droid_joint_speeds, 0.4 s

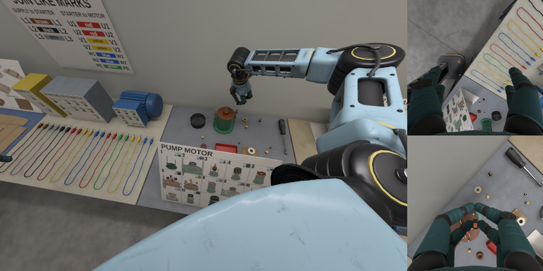R joints 100 63 -115 94 -105 81 25, 501 -422 209, 5 -34 -94, -99 -16 0, 0, tips 19 -7 130, 19 6 130, -19 11 131, -19 -11 132. L joints 135 83 -122 113 -80 100 29, 399 383 354, 0 0 -100, 100 0 0, 112, tips 19 66 131, 19 -66 131, -19 -66 131, -19 66 131. Torso joints 850. Base. Head -26 57. Camera 116 -30 686, 49 -23 -84, -43 -90 0

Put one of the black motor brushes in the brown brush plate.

[-0.10, -0.19, -0.04, -0.15, -0.03, -0.24, -0.36, 1.00, 0.000, 0.000, 0.000, 0.000, 0.000, 0.000, 0.000, 0.000, 0.000, 0.000, 0.000, 0.000, 0.00, 0.01, 0.00, 0.01, 0.00, 0.00, 0.00, 0.00, 0.000, 0.000, 0.000, 0.000, 0.000, 0.000, 0.000, 0.000, 0.000, 0.000, 0.000, 0.000, 0.002, 0.000, 0.000, 0.000, 0.00, 0.00]
